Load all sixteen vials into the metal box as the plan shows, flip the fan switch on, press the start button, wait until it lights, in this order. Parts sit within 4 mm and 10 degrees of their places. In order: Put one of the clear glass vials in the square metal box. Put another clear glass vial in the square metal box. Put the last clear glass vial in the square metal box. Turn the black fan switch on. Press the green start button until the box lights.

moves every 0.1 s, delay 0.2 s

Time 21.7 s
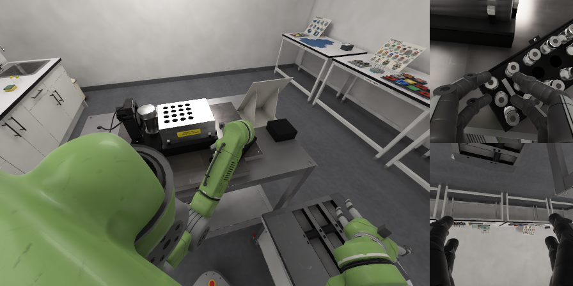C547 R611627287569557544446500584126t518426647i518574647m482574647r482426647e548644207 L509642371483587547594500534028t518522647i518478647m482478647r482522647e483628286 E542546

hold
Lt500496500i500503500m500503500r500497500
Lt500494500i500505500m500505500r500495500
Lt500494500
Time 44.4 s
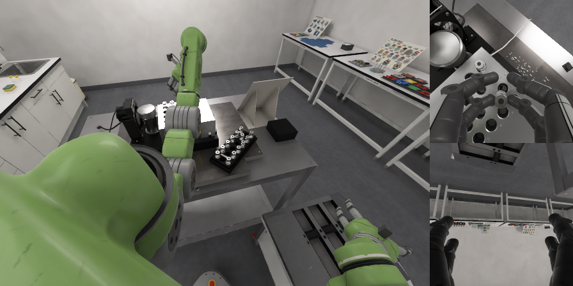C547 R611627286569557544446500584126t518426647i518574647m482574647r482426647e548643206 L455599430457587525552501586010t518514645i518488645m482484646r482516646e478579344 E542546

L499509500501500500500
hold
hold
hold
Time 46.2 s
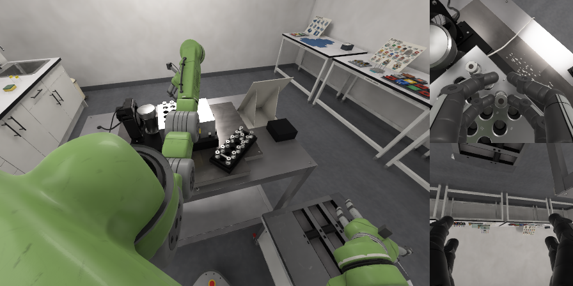C547 R611627286569557544446500584126t518426647i518574647m482574647r482426647e548643206 L453609432457587525550500586010t518514645i518488645m482484646r482516646e476585345 E542546

hold
hold
Lt500501500i500499500m500504499r500496499
L500498498t500503501i500496501m500500499r500500499
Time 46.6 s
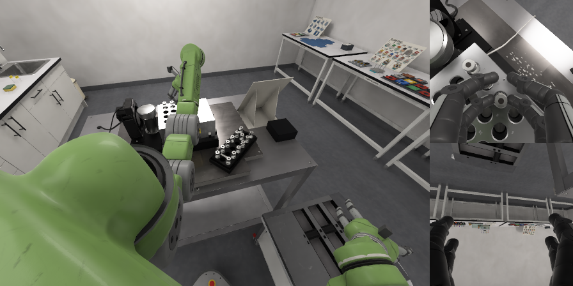C547 R611627286569557544446500584126t518426647i518574647m482574647r482426647e548643206 L453612432457587525550500586010t518514645i518488645m482484646r482516646e476587345 E542546

Lt500506501i500491501m500496500r500504500
L500496498t500507501i500491501m500494500r500506500
L500491498i500493501r500506501
L502485497r500503500
L507475494500502500500
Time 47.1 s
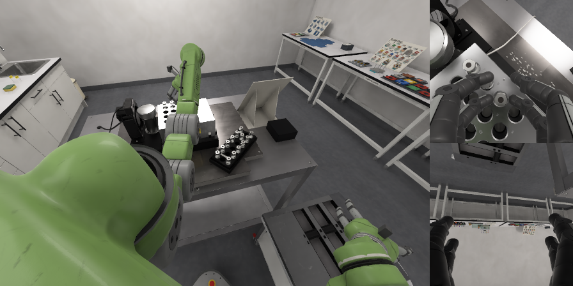C547 R611627286569557544446500584126t518426647i518574647m482574647r482426647e548643206 L453611432457587525550500586024t518521646i518481646m482480646r482520646e476587345 E542546

L516468490500505500500
L531469484500510500500
L545476477500515501500
L554485473500518501500
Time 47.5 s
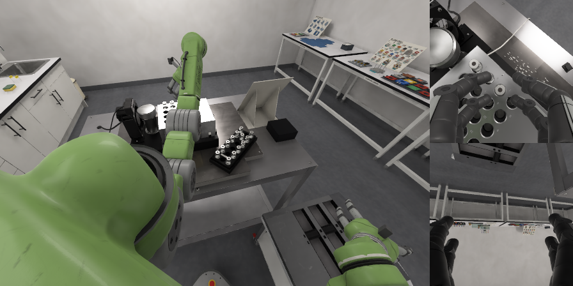C547 R611627286569557544446500584126t518426647i518574647m482574647r482426647e548643206 L458601430458587528555500584028t518522646i518478647m482478646r482522646e478582345 E542546

L558494471499520500500
L558504471499520500500
L557511472499519500500
L556519472499519500500
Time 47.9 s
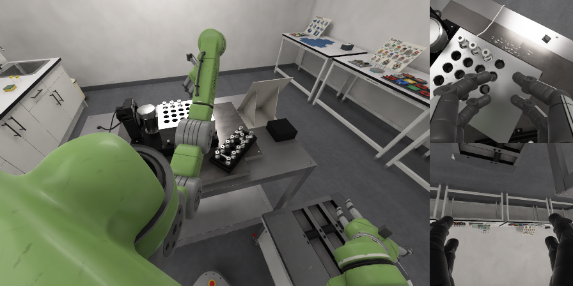C547 R611627287569557544447500584126t518426647i518574647m482574647r482426647e547643206 L480596420467586538575500566028t518522646i518478647m482478646r482522646e486585336 E542546

L554524473499519500500
L550532475499517500500
L546538477499515499500
L540546480499513499500
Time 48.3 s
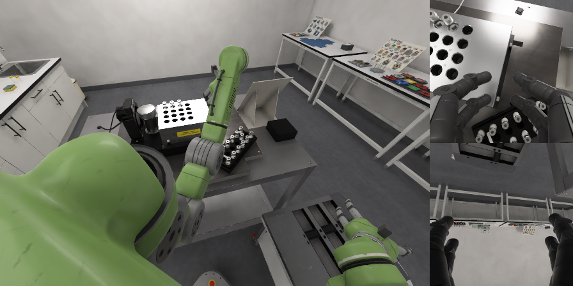C547 R611627287569557544447500584126t518426647i518574647m482574647r482426647e547643206 L503604410478586546590500543028t518522646i518478647m482478646r482522646e494595325 E542546

L532551483499511500500
L522552488500508500500
L513549492500505500500
L506540495500503499500
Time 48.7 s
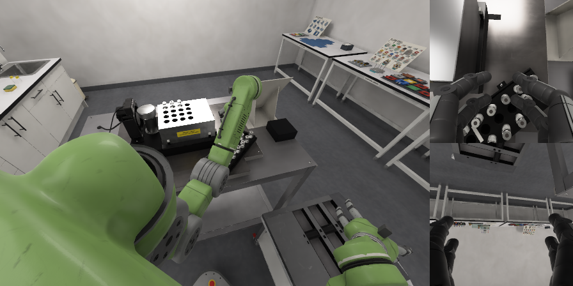C547 R611627287569557544446500584126t518426647i518574647m482574647r482426647e547643207 L519624403486586548596501527028t518522646i518478647m482478646r482522646e497609316 E542546

L502530497
L500520499
L499513499
L499506499
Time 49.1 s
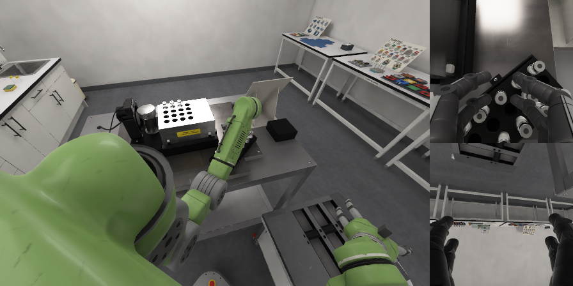C547 R611627287569557544446500584126t518426647i518574647m482574647r482426647e547643206 L522640401488587549597500523028t518522646i518478647m482478646r482522646e496620311 E542546

hold
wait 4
L499499499
hold
hold
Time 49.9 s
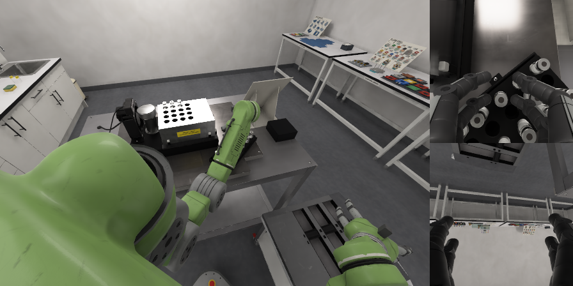C547 R611627287569557544446500584126t518426647i518574647m482574647r482426647e547643206 L522643402488587549597500523028t518522646i518478647m482478646r482522646e495622310 E542546

hold
L500499499t500495500i500505500m500505500r500496500
hold
Lt500495500i500505500r500496500
Lt500496500i500504500m500504500r500496500
Lt500497499i500505499m500504499r500496499
Lt500498500i500501500m500502500r500499500
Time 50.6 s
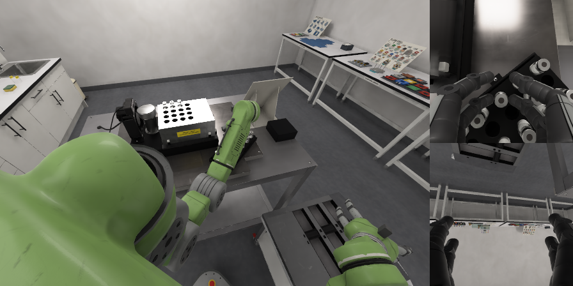C547 R611627287569557544446500584126t518426647i518574647m482574647r482426647e547643206 L522643402488587549597500523019t518518646i518483647m482482646r482518646e495622310 E542546

Lt500498499i500503499m500503499r500497499
Lt500498500i500503499m500505499r500495499
L499496499t500498499i500504498m500505498
L500491499i500503499
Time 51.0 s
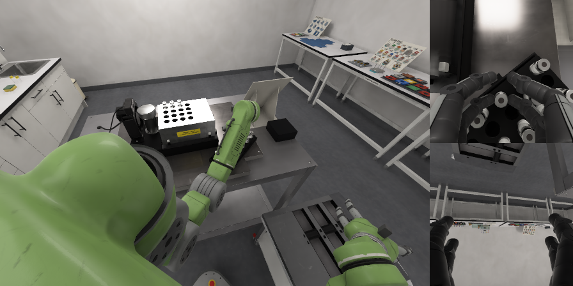C547 R611627287569557544446500584126t518426647i518574647m482574647r482426647e547643206 L522643402488587549597500523013t518515646i518486646m482483647r482517646e495622310 E542546

L500483499t500502501i500497501m500501500r500498500
L500476499i500496502
L498466499m500502501
L496456500500499500500r500497500
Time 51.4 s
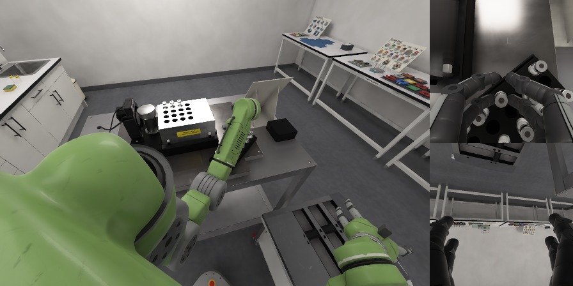C547 R611627287569557544446500584126t518426647i518574647m482574647r482426647e547643206 L522639402488587549597500523008t518513645i518489645m482484646r482517647e496620311 E542546

L491448504500496500500
L483445509500493500500m500503499
L474447514500490500500m500504499r500497499
L465454519500486500500m500504498r500496499
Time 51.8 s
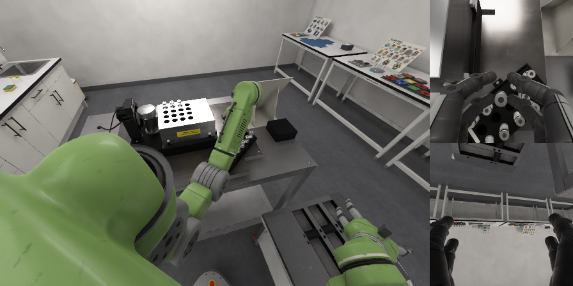C547 R611627287569557544446500584126t518426647i518574647m482574647r482426647e547643206 L520622403487586549597500525013t518515647i518485647m482483648r482516647e497610315 E542546

L458463523500483500500r500496498
L453471525500482500500m500504498
L450479527500481501500m500504498
L448486528500480501500r500496498
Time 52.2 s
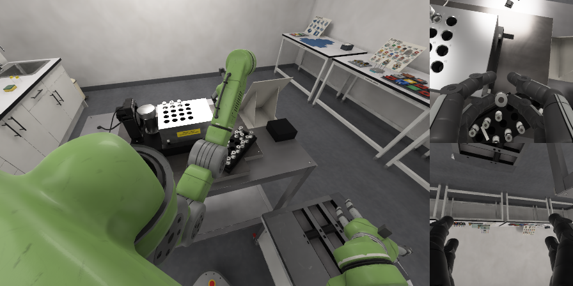C547 R611627287569557544446500584126t518426647i518574647m482574647r482426647e547643206 L506603411479587545590500543014t518515647i518485647m482484647r482516647e496595325 E542546

L447492528501479500500m500505498
L448498528501479500500r500495498
L451503526501481501500r500495499
L458507522501484501500
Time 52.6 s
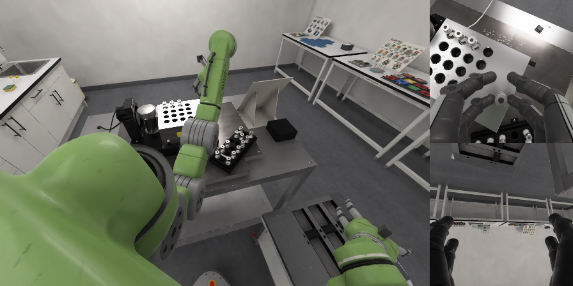C547 R611627287569557544446500584126t518426647i518574647m482574647r482426647e547643206 L484597422466587536574500568014t518515647i518485647m482484647r482516647e489584336 E542546

L468510517502487500500
L477511512502490500500m500505498r500494498
L485512507502494500500m500506498
L493511503
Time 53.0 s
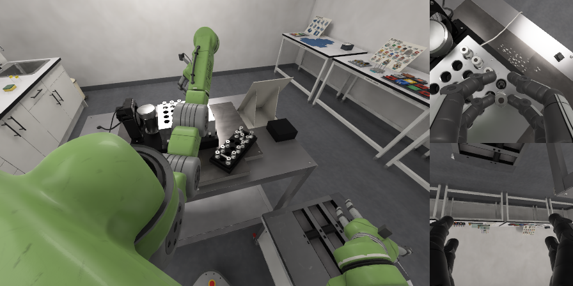C547 R611627286569557544446500584126t518426647i518574647m482574647r482426647e548643206 L466600432458587526555501584014t518515647i518485647m482484647r482516647e483577346 E542546

L498508500
L500503498500500500500r500494498
hold
Lr500493498
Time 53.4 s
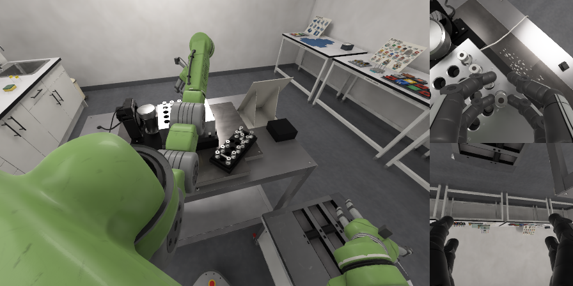C547 R611627286569557544446500584126t518426647i518574647m482574647r482426647e548643206 L462604435457587525550500587014t518515647i518485647m482484646r482516647e481578347 E542546

Lm500507499
hold
hold
Lm500507498
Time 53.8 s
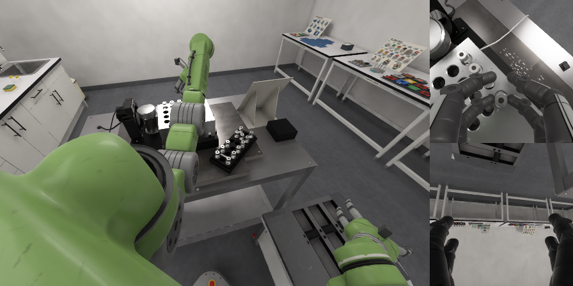C547 R611627286569557544446500584126t518426647i518574647m482574647r482426647e548643206 L462604435457587525550500587014t518515647i518485647m482484647r482516647e481578347 E542546

L501499497r500493498
Lm500508497
hold
hold
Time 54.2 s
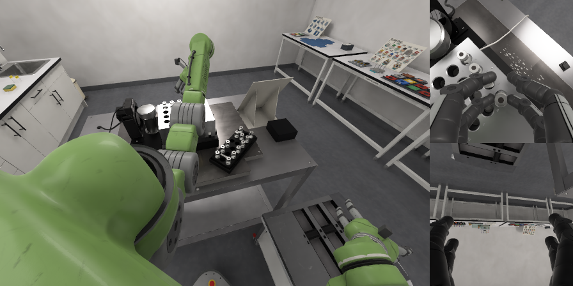C547 R611627286569557544446500584126t518426647i518574647m482574647r482426647e548643206 L462605435457587525550500587014t518515647i518485647m482484648r482516647e481578347 E542546

Lm500508497
Lr500492497
L500500498m500508496
L499504498
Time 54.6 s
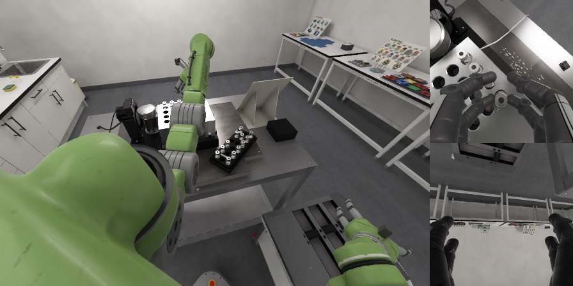C547 R611627286569557544446500584126t518426647i518574647m482574647r482426647e548643206 L462605435457587525550500587014t518515647i518485647m482485647r482516647e481579347 E542546

L499508498
L500512498
L500512498r500491497
L500511498
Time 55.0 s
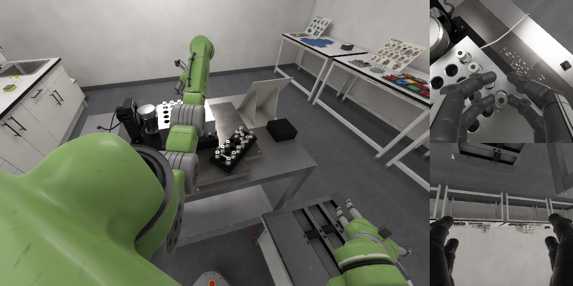C547 R611627286569557544446500584126t518426647i518574647m482574647r482426647e548643206 L462607435457587525550500587014t518515647i518485647m482485646r482516647e481580347 E542546

L500506498
L500502498
hold
Lm500508498
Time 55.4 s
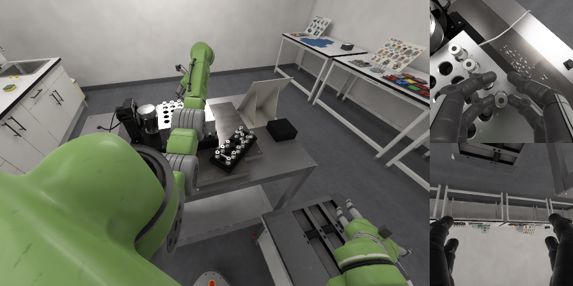C547 R611627286569557544446500584126t518426647i518574647m482574647r482426647e548643206 L462612435457587525550500587014t518515647i518485647m482485646r482516647e481583347 E542546

Li500499500
Lt500506500i500493500m500502498r500497497
L500498498t500507500m500500498r500500497
L500497498i500494500m500499498r500501497
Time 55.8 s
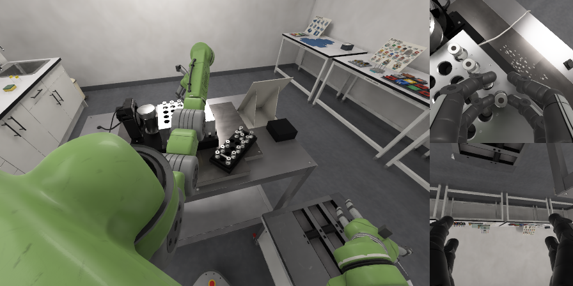C547 R611627286569557544446500584126t518426647i518574647m482574647r482426647e548643206 L462612435457587525550500587014t518515647i518485647m482484647r482516647e481583347 E542546

Lm500499499r500502499
L500494498m500498500r500502500
L500488498m500497500r500503501
L504480496501501500500m500496501r500504502
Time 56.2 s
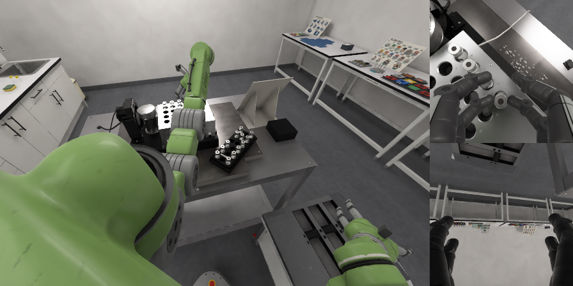C547 R611627286569557544446500584126t518426647i518574647m482574647r482426647e548643206 L462611435457587525550500587027t518522647i518479647m482483645r482517644e481583347 E542546

L511473493500503500500
L524473487500506500500m500498501
L539477481500511500500
L551488476500514500500
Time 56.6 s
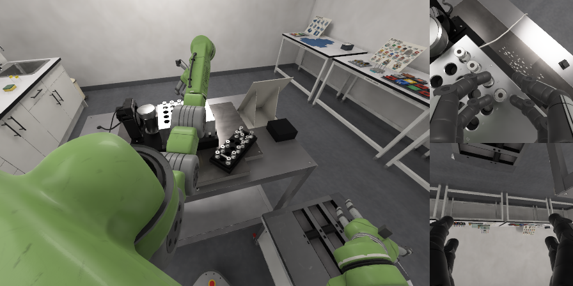C547 R611627286569557544446500584126t518426647i518574647m482574647r482426647e548643206 L464604434457587526552500586028t518522647i518478647m482479646r482521646e482579346 E542546

L557497474500516501500
L558506474499516501500
L557512474499516500500
L556517475499516499500
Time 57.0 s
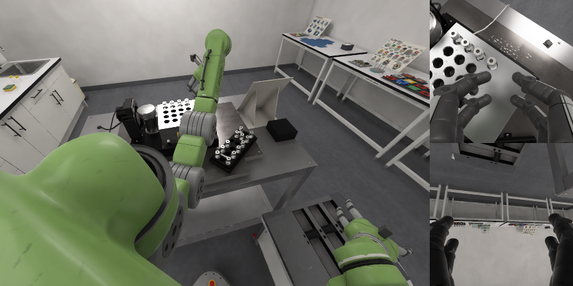C547 R611627286569557544447500585126t518426647i518574647m482574647r482426647e548643206 L483598426463586534567499574028t518522647i518478647m482478646r482521646e490583339 E542546

L555522475499516500500
L553527476499515500500
L551532476500514500500
L547537478500513500500
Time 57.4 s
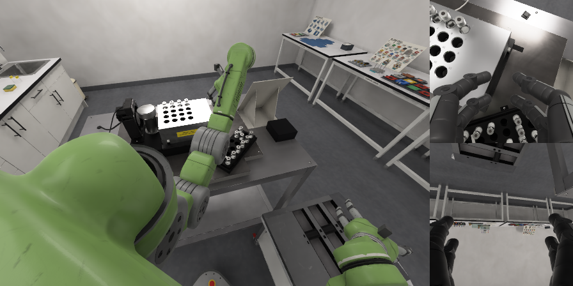C547 R611627287569557544446500584126t518426647i518574647m482574647r482426647e547643206 L507605417471586542582500557028t518522647i518478647m482478646r482521646e499592330 E542546

L542542480500512500500
L533545485499510499500
L523546489499507499500
L512540493500504499500
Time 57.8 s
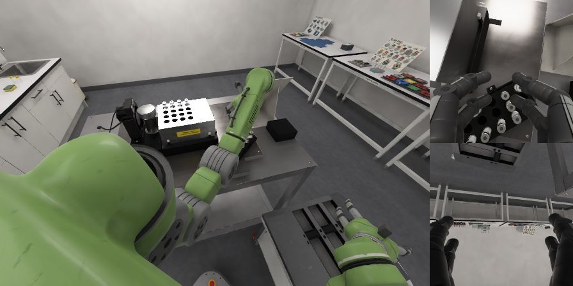C547 R611627287569557544446500584126t518426647i518574647m482574647r482426647e547643206 L527621408479586546592501540028t518522647i518478647m482478646r482521646e505604322 E542546

L504532496
L501522498
L500516499
L499509499
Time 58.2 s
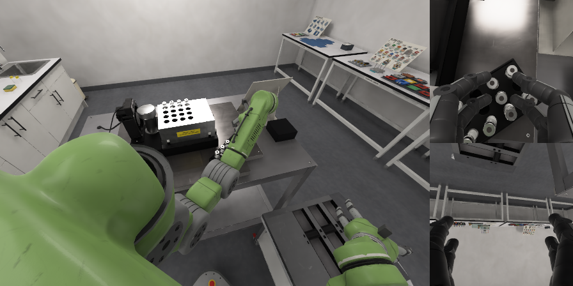C547 R611627287569557544446500584126t518426647i518574647m482574647r482426647e547643206 L534638405483587547594500534028t518522647i518478647m482478646r482521646e505613317 E542546

hold
hold
hold
hold
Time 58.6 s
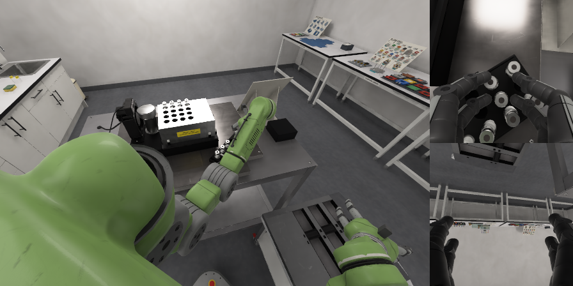C547 R611627287569557544446500584126t518426647i518574647m482574647r482426647e547643206 L534643406483587547594500534028t518522647i518478647m482478646r482521646e504616316 E542546

hold
L499499500
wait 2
Lt500499500i500501500
Lt500495500i500505500m500504500r500496500
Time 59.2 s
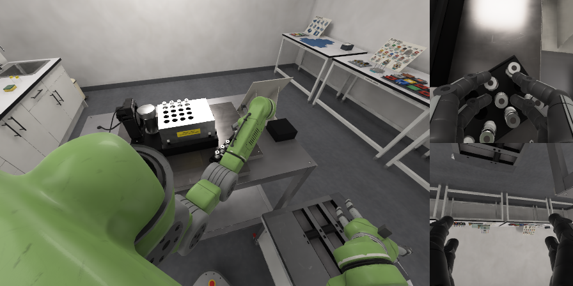C547 R611627287569557544446500584126t518426647i518574647m482574647r482426647e547643206 L534642406483587547594500534028t518522647i518478647m482478646r482521646e504616316 E542546

hold
Lt500495500i500505500m500504500r500496500
Lt500497500i500504500m500504500r500496500
Lt500497499i500505498m500504499r500496499
Lt500496499i500505498m500505499r500495499
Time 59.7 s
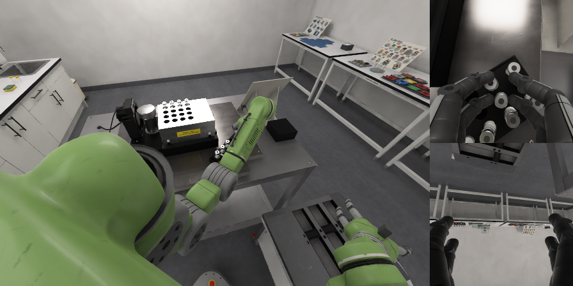C547 R611627287569557544446500584126t518426647i518574647m482574647r482426647e547643206 L534642406483587547594500534017t518516647i518483647m482482646r482518646e504616316 E542546

L500496498i500505499
L500490498r500495499
L500482499t500502501i500497502m500502501r500499501
L500475499i500496501r500499500
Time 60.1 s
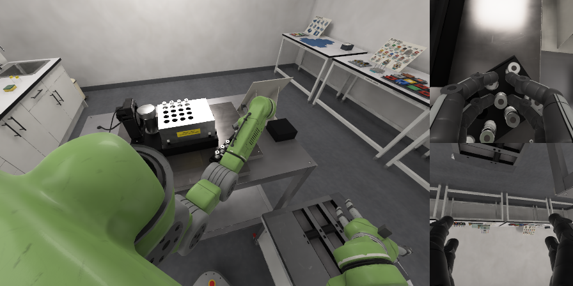C547 R611627287569557544446500584126t518426647i518574647m482574647r482426647e547643206 L534642406483587547594500534008t518512646i518488645m482484646r482516646e504616316 E542546

L497464499
L493454499500499501500m500503499r500498499
L485447501500497501500r500497499
L474447502500494500500
